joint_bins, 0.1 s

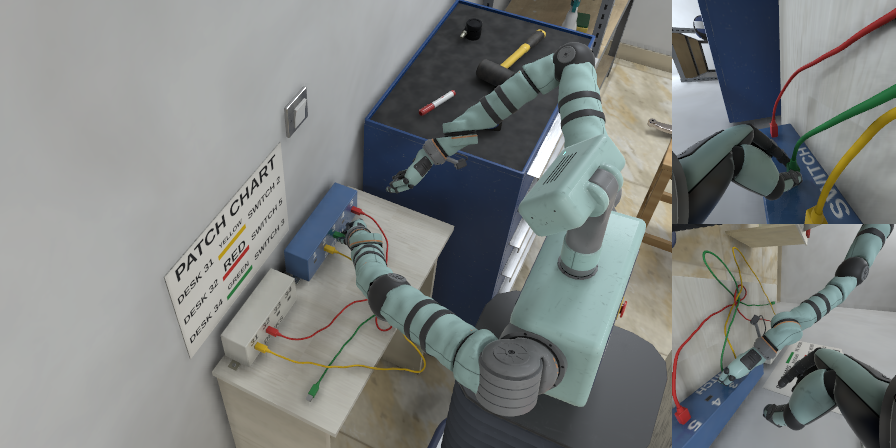R joints 116 86 -136 119 -118 -9 157, 487 -250 1032, 73 4 -68, -4 100 2, 16, tips 12 20 104, 13 59 105, 5 37 62. L joints 85 -3 -110 41 20 -13 42, 590 -176 856, 73 -1 -69, -2 100 -3, 2, tips 15 -29 104, 14 -49 105, 5 -38 53. Torso joints 287. Camera 8 892 2310, 32 -57 -76, -88 -48 -1

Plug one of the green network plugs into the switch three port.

128 128 128 128 128 128 128 51 128 128 128 128 128 128 128 128 128 128 130 130 132 127 125 129 0 128 128 128 128 128 128 128 128 128 128
